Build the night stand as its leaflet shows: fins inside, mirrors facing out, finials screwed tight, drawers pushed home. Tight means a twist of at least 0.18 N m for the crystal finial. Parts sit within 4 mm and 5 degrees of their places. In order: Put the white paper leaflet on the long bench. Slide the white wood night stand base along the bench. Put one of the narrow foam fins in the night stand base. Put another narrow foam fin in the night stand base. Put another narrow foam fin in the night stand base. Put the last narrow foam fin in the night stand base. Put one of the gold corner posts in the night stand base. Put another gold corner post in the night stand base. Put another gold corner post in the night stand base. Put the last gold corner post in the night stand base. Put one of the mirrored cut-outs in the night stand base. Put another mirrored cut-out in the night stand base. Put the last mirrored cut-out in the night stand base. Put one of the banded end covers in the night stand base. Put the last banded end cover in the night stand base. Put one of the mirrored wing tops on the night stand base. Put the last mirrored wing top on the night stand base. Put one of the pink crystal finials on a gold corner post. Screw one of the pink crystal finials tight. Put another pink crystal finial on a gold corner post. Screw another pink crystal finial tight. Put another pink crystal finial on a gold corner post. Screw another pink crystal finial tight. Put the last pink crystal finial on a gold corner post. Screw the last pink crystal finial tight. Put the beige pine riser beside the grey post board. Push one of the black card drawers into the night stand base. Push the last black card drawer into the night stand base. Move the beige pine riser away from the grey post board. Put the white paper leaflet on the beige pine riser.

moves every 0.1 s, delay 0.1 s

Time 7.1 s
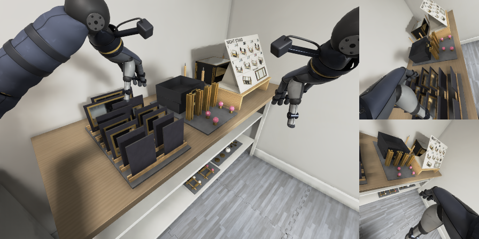C533 R569555344500600500519500598096t515488623i521606624m504606625r487607622l472604602e619543273 L466548365500600500481500402096t515512623i521394624m504394625r487393622l472396602e399542310 E511533

hold
E509502
E531508
E564516
E597524
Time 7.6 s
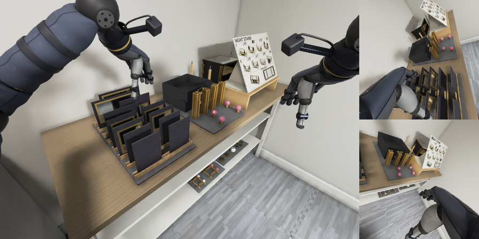C534 R577554339500600500526500597096t515488623i521606624m504606625r487607622l472604602e622543265 L476548367500600500474500403096t515512623i521394624m504394625r487393622l472396602e405541317 E515534

E624530
E639534
E642534
E630532
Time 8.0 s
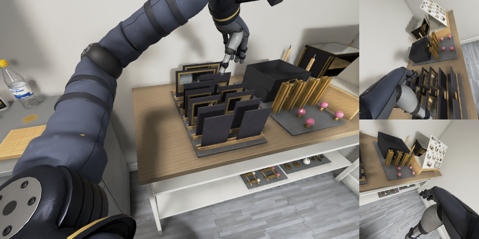C541 R622551288500600500570500571096t515488623i521606624m504606625r487607622l472604602e624540201 L548545362500600500430500429096t515512623i521394624m504394625r487393622l472396602e462539353 E545541

E607526
E573518
hold
hold
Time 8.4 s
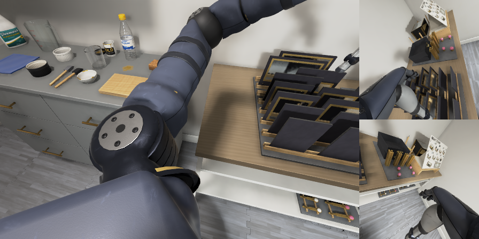C547 R635549231500600500594500534096t515488623i521606624m504606625r487607622l472604602e600538152 L600543330500600500406500466096t515512623i521394624m504394625r487393622l472396602e518536359 E570548

hold
hold
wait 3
E495500
E479499
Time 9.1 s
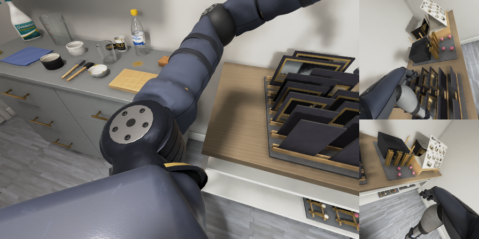C548 R635549227500600500595500531096t515488623i521606624m504606625r487607622l472604602e597538148 L603543327500600500405500469096t515512623i521394624m504394625r487393622l472396602e523536358 E572548

E455498
E427496
E399495
E375493
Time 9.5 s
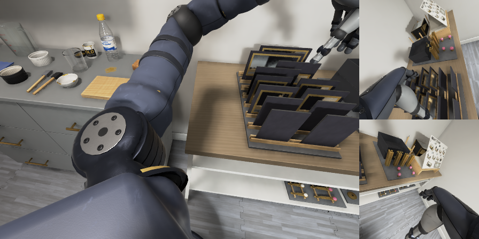C547 R631549262500600500584500555096t515488623i521606624m504606625r487607622l472604602e615538177 L575543350500600500416500445096t515512623i521394624m504394625r487393622l472396602e489536360 E557547

E354492
E339492
E330491
E327491
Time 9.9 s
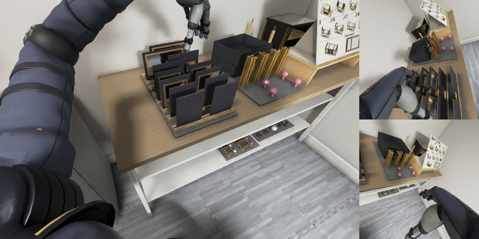C545 R584550336500600500532500595096t515488623i521606624m504606625r487607622l472604602e624539258 L485544371500600500468500405096t515512623i521394624m504394625r487393622l472396602e412537325 E519545

E329491
E338492
E353493
E373494
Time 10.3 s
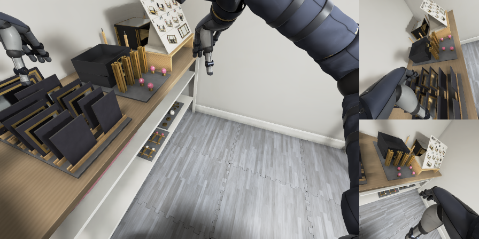C543 R505551365500600500470500595096t515488623i521606624m504606625r487607622l472604602e583539326 L405545334500600500530500405096t515512623i521394624m504394625r487393622l472396602e372538254 E483543

E397495
E425496
E455497
hold
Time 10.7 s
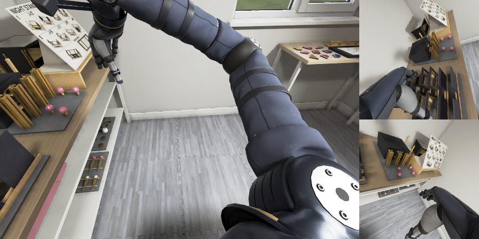C542 R445551353500600500431500573096t515488623i521606624m504606625r487607622l472604602e532540353 L369545282500600500569500427096t515512623i521394624m504394625r487393622l472396602e375538195 E457542

hold
hold
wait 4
Lr500501500
Li501500500m501500500r500518501l500505503
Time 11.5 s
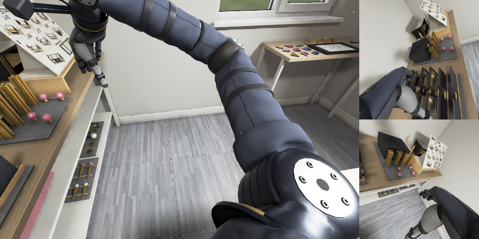C542 R442551351500600500429500571096t515488623i521606624m504606625r487607622l472604602e529540354 L367545278500600500571500429096t515512623i521394624m504394625r487393622l472396602e376538192 E455542

Li502500500r500547490l503533506
Li502500500m502500500r502562461l507560489
Lr503542450l507556459
Lr501516459l502527455
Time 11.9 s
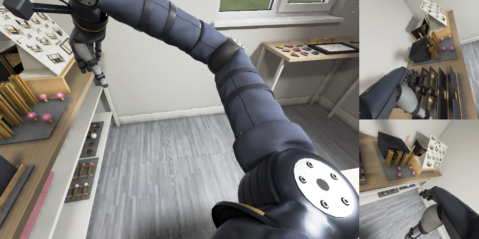C542 R442551351500600500429500571096t515488623i521606624m504606625r487607622l472604602e529540354 L367545278500600500571500429096t515512623i523395624m506394625r489454596l477447600e376538192 E455542

Lr501502482
Ll500499493
Lr500500498l501500498
Rr500499500 Ll501500497
Ri501500500m501500500r500482501l500495503 Ll501500498
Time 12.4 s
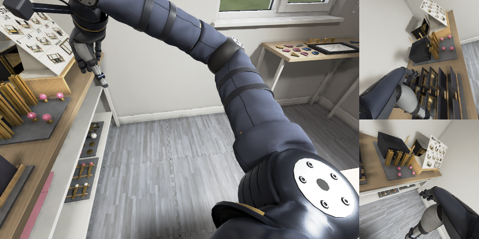C542 R442551351500600500429500571096t515488623i521606624m504606625r487606622l472604602e529540354 L367545278500600500571500429096t515512623i523394624m506394625r490460567l479461561e376538192 E455542

Ri502500500r501452490l503467506 Ll500500498
Ri502500500m502500500r502439461l507440489 Ll500500499
Rr502458450l507444459
Rl502473455
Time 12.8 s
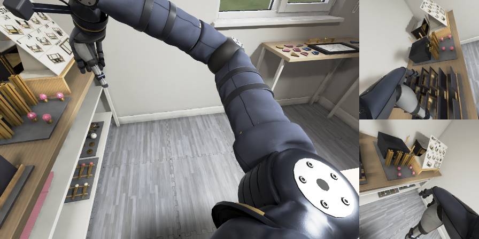C542 R442551351500600500429500571096t515488623i523605624m506606625r489542585l478543590e529540354 L367545278500600500571500429096t515512623i523394624m506394625r490460566l478461560e376538192 E455542

Rr501498482l501496474
hold
Rr500500498l501500498
R500500499r500500498
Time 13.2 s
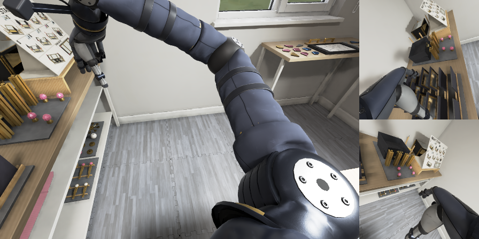C542 R442551351500600500429500571096t515488623i523606624m506606625r490540568l479539563e529540354 L367545278500600500571500429096t515512623i523394624m506394625r490460566l478461560e376538192 E455542

R499501498498499501500l500500498
R498503495496499501500l500500498
R497505493494499502500l500500498e503499500
R495506489491498503500e505498500
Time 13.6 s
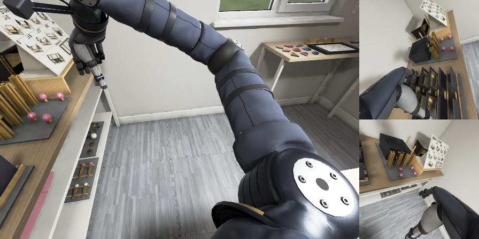C542 R441552349498600495428503570096t515488623i523606624m506606625r490540567l479539561e529540354 L367545278500600500571500429096t515512623i523394624m506394625r490460566l478461560e376538192 E455542

R495506486489498503500e504499500
R494506483486498504500e506502501
R494506481484498505500e506503501
R494505478481498506500e508503501
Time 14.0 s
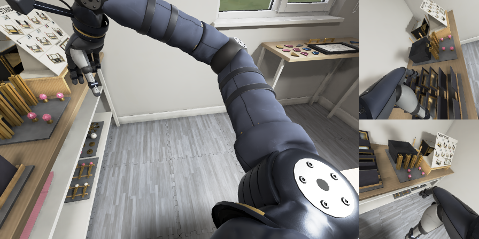C542 R438555342493597475426512566096t515488623i523606624m506606625r490540566l479539560e531541354 L367545278500600500571500429096t515512623i523394624m506394625r490460566l478461560e376538192 E455542

R493503475478499506500e507500500
R493499474475500506500e507500500
R493495474473502507500e510503501
R493491474470503507500e511503501
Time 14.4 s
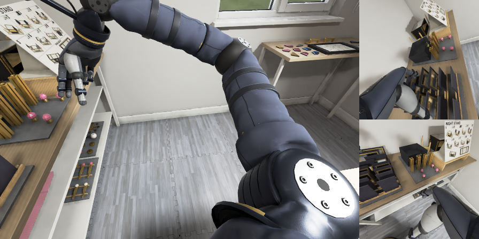C542 R435554329485581443424527559096t515488623i523606624m506606625r490540566l479539560e535541354 L367545278500600500571500429096t515512623i523394624m506394625r490460566l478461560e376538192 E455542

R493486475467505507500e511501500
R493479479464507507500e512503500
R492472484461509506500e512503500
R491466491458512506500e512503500
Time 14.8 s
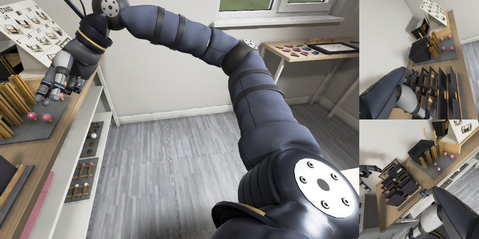C542 R431546319473547416425545549096t515488623i523606624m506606625r490540566l479539560e538542354 L367545278500600500571500429096t515512623i523394624m506394625r490460566l478461560e376538192 E455542

R490460499454514505500e513504500
R491454507451516504500e514501499
R491449518447518503500e513501499
R493446527443518501500e513502499
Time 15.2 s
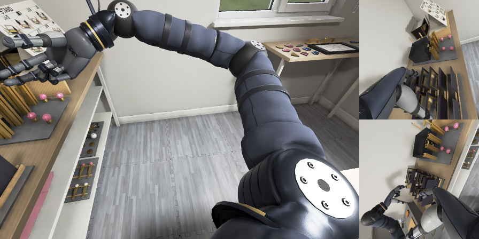C542 R426525320452483414430566525096t515488623i523606624m506606625r490540566l479539560e544542354 L367545278500600500571500429096t515512623i523394624m506394625r490460566l478461560e376538192 E455542

R497446536438517499500e511502499
R501450543433515498500e512499498
R505457545431513498500
R509468544432509499500
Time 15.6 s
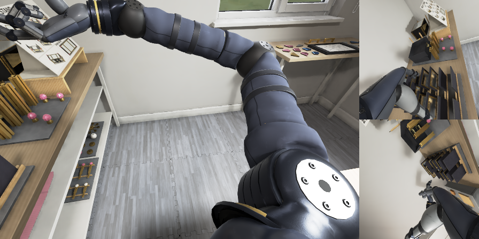C542 R425499341435425486431565468096t515488623i523606624m506606625r490540566l479539560e550542353 L367545278500600500571500429096t515512623i523394624m506394625r490460566l478461560e376538192 E455542

R511480540434506499500
R512490535435504500500
R513498529437503501500e507498498
R513507524439502501500e507498498
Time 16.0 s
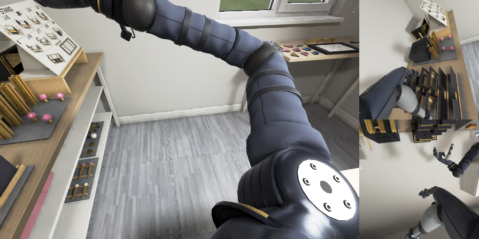C542 R430495360436448557428513432096t515488623i523606624m506606625r490540566l479539560e553541352 L367545278500600500571500429096t515512623i523394624m506394625r490460566l478461560e376538192 E455542

R514513519441503502500e507498498
R515519513443504502500e507498498
R516521508446505502500e506498498
R516523503449506502500e506497498
